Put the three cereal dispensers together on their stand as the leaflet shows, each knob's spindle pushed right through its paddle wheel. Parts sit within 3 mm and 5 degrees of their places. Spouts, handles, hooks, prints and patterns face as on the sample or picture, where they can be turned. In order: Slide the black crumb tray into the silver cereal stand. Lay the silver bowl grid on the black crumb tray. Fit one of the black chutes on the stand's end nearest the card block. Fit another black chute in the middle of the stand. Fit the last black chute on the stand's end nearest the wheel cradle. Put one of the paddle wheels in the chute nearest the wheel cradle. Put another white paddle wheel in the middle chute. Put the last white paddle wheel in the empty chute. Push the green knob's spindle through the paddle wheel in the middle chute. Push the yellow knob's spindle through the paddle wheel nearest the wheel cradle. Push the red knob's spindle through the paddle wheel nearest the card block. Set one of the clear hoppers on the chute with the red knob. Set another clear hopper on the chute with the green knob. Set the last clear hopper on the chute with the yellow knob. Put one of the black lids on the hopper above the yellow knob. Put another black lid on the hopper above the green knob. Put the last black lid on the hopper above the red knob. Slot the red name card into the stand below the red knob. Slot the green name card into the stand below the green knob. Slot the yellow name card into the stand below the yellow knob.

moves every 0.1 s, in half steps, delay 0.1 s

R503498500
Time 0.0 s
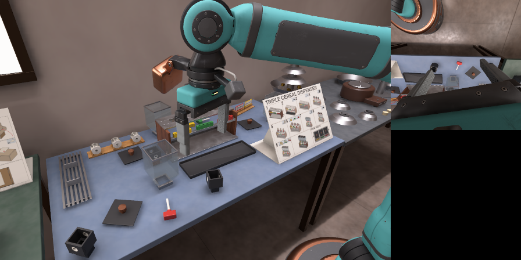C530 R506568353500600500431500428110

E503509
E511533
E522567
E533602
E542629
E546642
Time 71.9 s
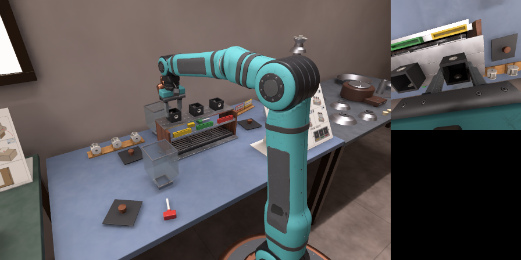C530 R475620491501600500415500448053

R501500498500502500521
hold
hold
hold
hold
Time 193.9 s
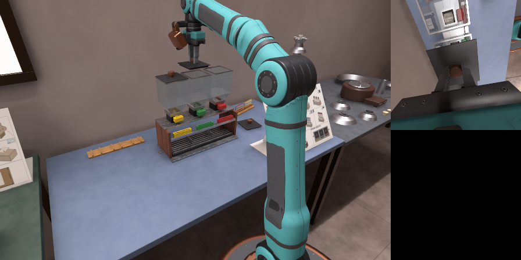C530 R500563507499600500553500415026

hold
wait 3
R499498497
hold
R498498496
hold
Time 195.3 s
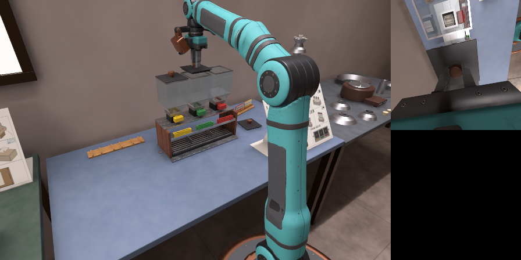C530 R501568508499600500553500415026

R499512494505500510500
R502510497
R505506496
R509504496
R510502495
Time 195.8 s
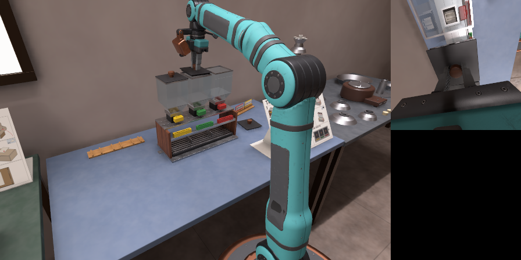C530 R501570508494600502553505415026

R508502495499498497500
R503502495499498494500
R498506496498500492500
R494510498497500489500
R494510498
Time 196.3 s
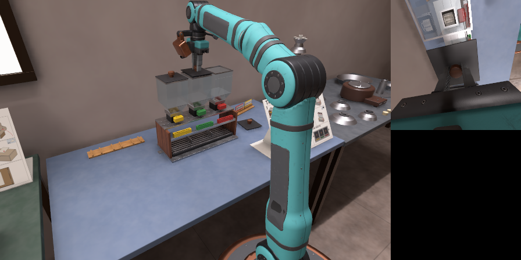C530 R502571507497600501553503415026

R496508500497500493500
R497502498499500497500
hold
hold
hold
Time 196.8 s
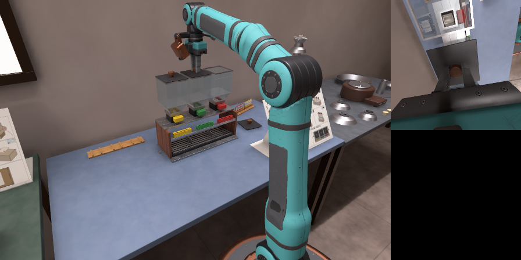C530 R501573508501600500553500415026

R501500498500500500524
hold
hold
R500496496
hold
hold
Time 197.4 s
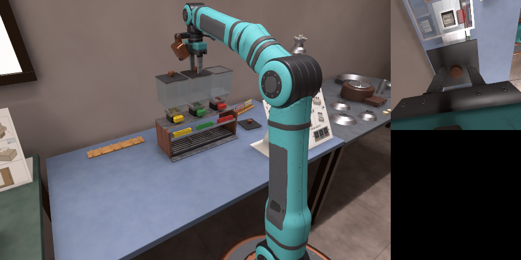C530 R501573508501600500553500415050

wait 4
R502496497
hold
hold
R499488497500500500506
R501476498
R507452500500502500500
R518432505500506500500
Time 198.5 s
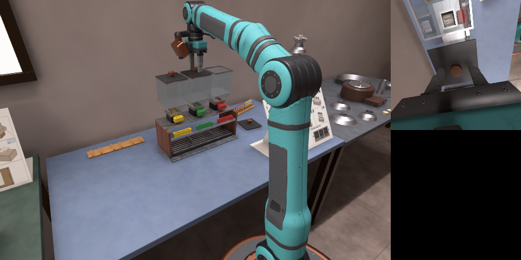C530 R501571508501600500553500415056

R537424516500510500500
R557430530500516500500
R583458549500524500500
R600486563500530500500
R615512573500534500500
